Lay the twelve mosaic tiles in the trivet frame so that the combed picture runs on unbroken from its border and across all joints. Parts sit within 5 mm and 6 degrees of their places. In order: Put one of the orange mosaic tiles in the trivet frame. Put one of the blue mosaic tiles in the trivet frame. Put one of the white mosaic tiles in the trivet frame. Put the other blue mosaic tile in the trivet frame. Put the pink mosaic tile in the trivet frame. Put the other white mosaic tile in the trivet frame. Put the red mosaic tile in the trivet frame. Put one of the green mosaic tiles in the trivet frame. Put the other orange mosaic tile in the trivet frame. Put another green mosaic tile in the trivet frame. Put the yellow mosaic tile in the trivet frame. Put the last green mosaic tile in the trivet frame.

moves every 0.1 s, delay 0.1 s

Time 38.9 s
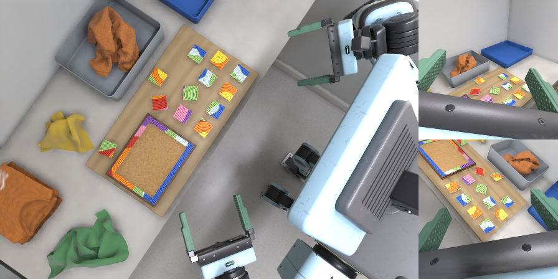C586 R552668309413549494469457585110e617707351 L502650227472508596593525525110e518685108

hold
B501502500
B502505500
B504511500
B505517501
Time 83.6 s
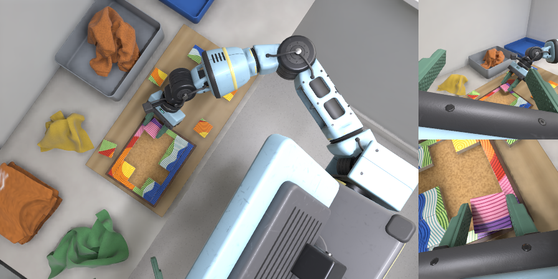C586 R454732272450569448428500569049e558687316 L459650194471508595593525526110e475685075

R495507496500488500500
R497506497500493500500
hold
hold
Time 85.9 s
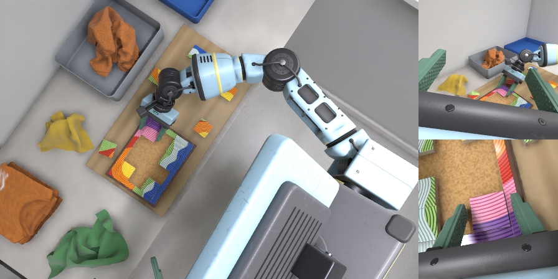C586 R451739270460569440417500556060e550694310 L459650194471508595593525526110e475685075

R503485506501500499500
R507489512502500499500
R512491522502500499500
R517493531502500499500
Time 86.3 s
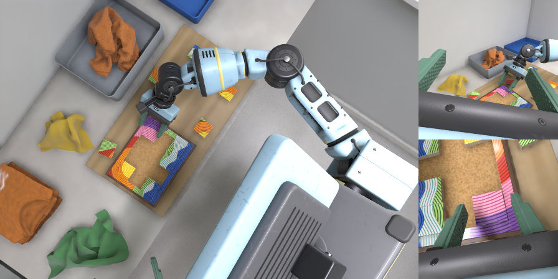C586 R453733273460571442417500556060e552691312 L459650194471508595593525526110e475685075

R521494539502501498500e521492514
R524496544502501498500e522492514
R525498546502500498500
R525500546502500498500
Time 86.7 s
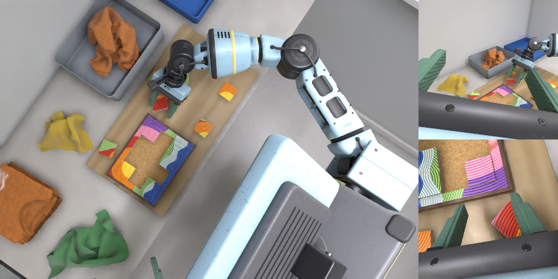C586 R463731290461574444418500557060e560688317 L459650194471507595593525526110e475685075

R525501545502500498500
R525501545502500499500
R525502546502500499500
R524503546502500498500
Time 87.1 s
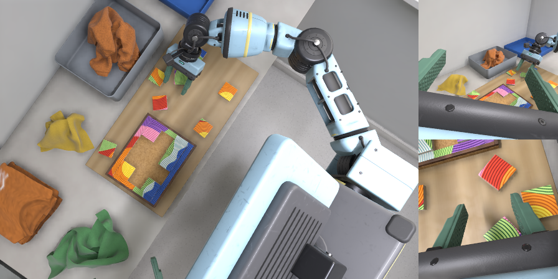C586 R474731310463576446418500557060e569688321 L459650194471508595593525526110e475685075

R524504546502501498500
R524505545503501498500e508497503
R523507541e505497502
R519507534502500499500
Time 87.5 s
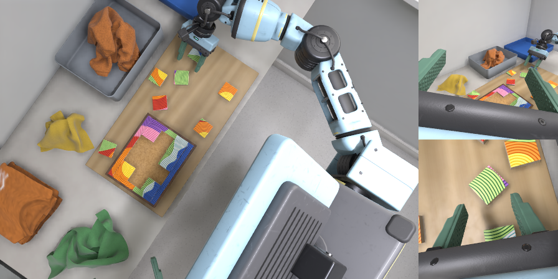C586 R485733329464578449418500558060e574688323 L459650194471508595593525526110e475685075

R514509526502500499500
R509509517
R504506508501500499500
R501502502
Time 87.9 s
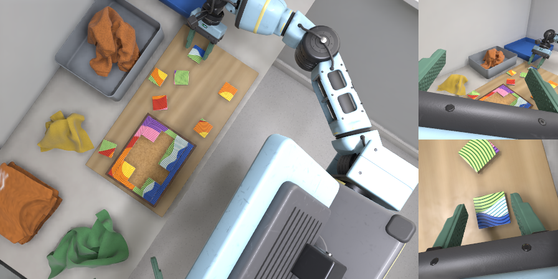C586 R490737339465579451418500558060e574688323 L459650194471508595593525526110e475685075

R500500500
hold
R500501500
R498506498500499500500
R497511497
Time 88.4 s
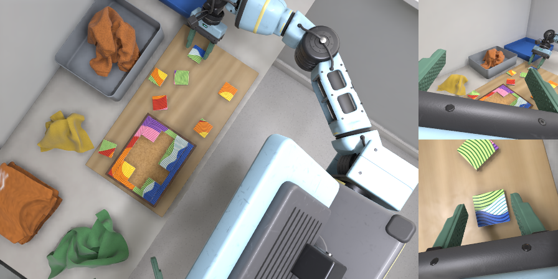C586 R490737339465580451418500558060e574689323 L459650194471508595593525526110e475685075

R498511497500499500500
R500509499
R500505500
hold
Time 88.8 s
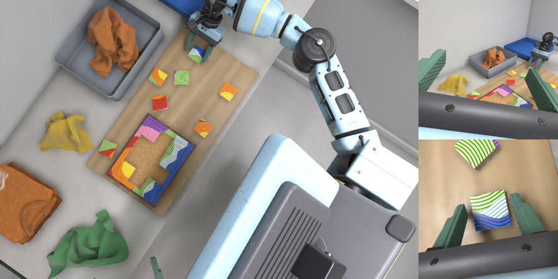C586 R490741338466580451417500556060e572691322 L459650194471508595593525526110e475685075

hold
hold
R500500500500500500485
hold
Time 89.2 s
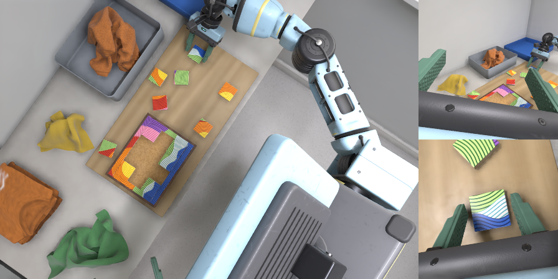C586 R490741338466580451417500556059e572691322 L459650194471508595593525526110e475685075

hold
hold
R500496500500501500500
R500489500500503500495
R499485497500507500500
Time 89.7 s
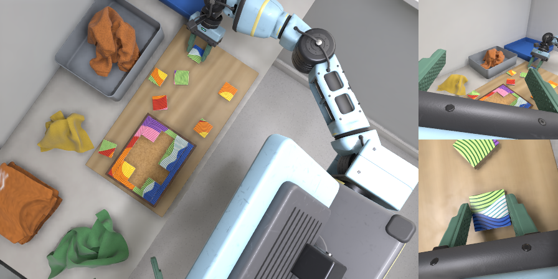C586 R490741338466580451418500557049e572691322 L459650194471508595593525526110e475685075

R497486491500512500500
R494488483500516500500
R491490473500518500500
R489492463500518501500
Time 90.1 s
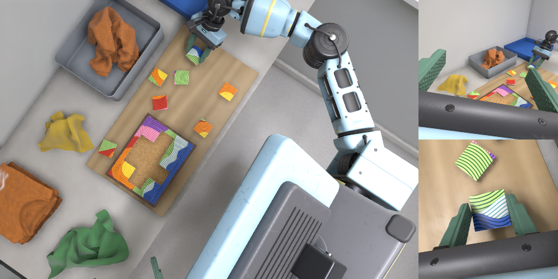C586 R488735335458580457428500569049e581688325 L459650194471508595593525526110e475685075

R487493457499518501500e517489503
R486494453499518500500
R486495452500518500500
R486497452500518500500
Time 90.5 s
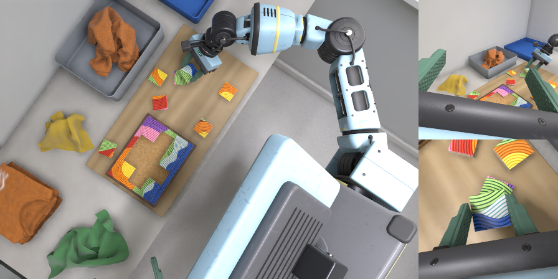C586 R482732317448580470449500586049e588683326 L459650194471507595593525526110e475685075

R486497453499519500500
R486498453499519500500
R486499453500519500500e473485493
R486499453500519500500e465487489
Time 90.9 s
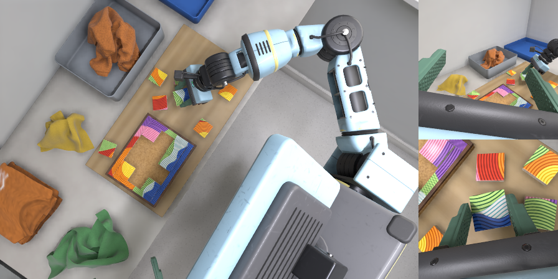C586 R476731297442580485474500597049e582678325 L459650194471508595593525526110e475685075

R486499453500519500500e459493485
R486500454500519500500e456498482
R487501454500519500500e454499478
R487501454500519500500e451500472
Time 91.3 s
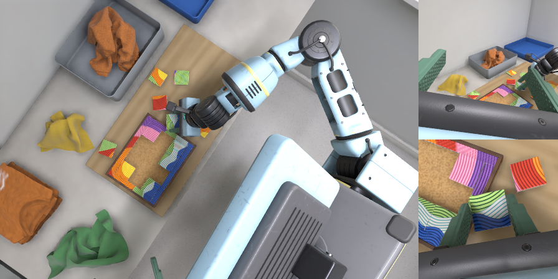C586 R470731277440580501502499600049e566674320 L459650194471508595593525526110e475685075

R486501453500519500500e449498465
R486503453500519500500e449501459
R486502454500519501500e453503456
R488504456500518501500e457504452
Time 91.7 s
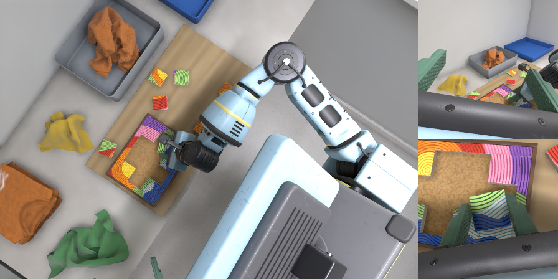C586 R464732257443580518529499596049e544674306 L459650194471508595593525526110e475685075

R489505460500517500500
R491505469500515500500
R494508479500511500500
R497506488500506500500
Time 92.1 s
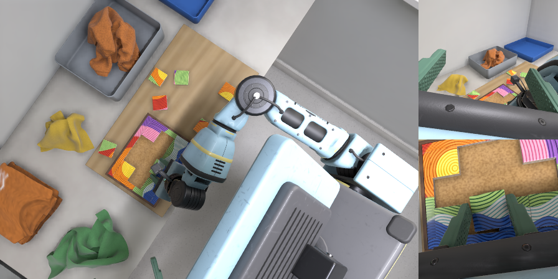C586 R459734240449580532552500585049e528677287 L459650194471508595593525526110e475685075

R499503495
hold
hold
R500502500
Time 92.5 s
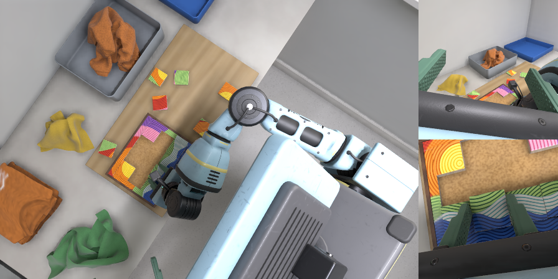C586 R458736237451580534557500582049e526678282 L459650194471508595593525526110e475685075

R500505499
R500507499
R500507500500499500500
R501505500
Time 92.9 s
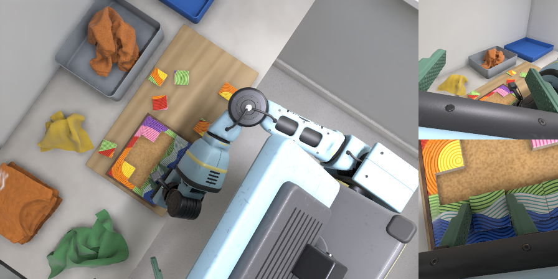C586 R458738236451580534557500582049e525679282 L459650194471508595593525526110e475685075

R502502499
R501500499
hold
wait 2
R500500500500500500511
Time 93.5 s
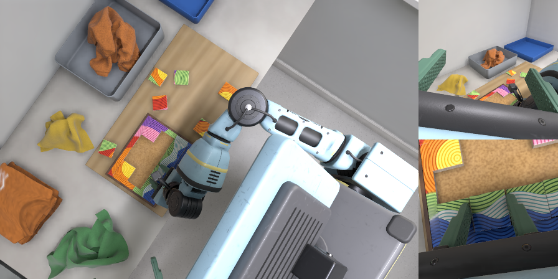C586 R458739236451580534556500583049e526680282 L459650194471508595593525526110e475685075

hold
hold
hold
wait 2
R500493500500503501500
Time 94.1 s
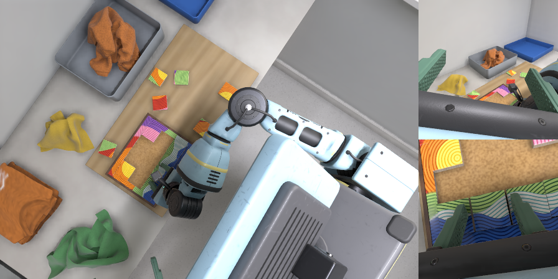C586 R458739236450580534556500583060e526680282 L459650194471508595593525526110e475685075

R500487501501506501500
R500485507502510502500
R500488516502514502500
R500490528502517503500
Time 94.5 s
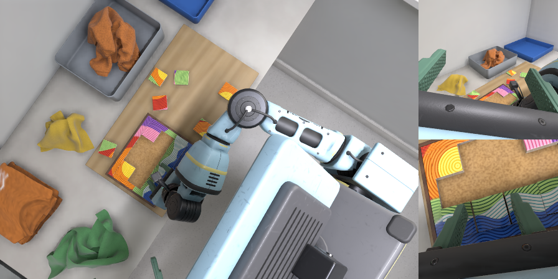C586 R458734238452579539563500578060e525678281 L459650194471507595593525526110e475685075

R500493539503518503500e505494509
R500495550504518503500e507494513
R499497555504519502500
R499500557504519502500
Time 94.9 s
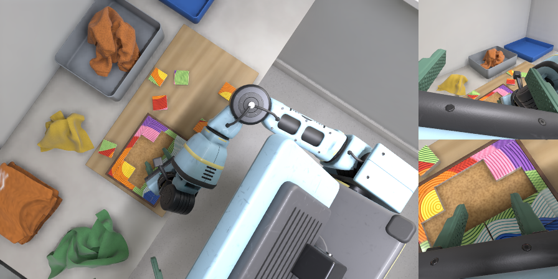C586 R459731253461575553581500559060e527676284 L459650194471508595593525526110e475685075

R500502557504519502500
R500503557504518502500
R500505555504518502500
R500507550504518501500
